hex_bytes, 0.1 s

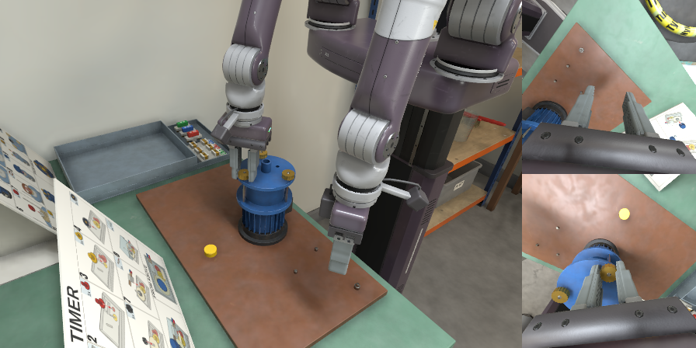R -20 439 639, 0 100 1, -96 0 27, 25. L 149 460 438, 0 100 0, -35 -1 -94, 46. Base. Camera 639, 2 57 82, 100 -3 0

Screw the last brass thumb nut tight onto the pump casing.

8008008007FE7FF6B1FED800800800800800800826800800800
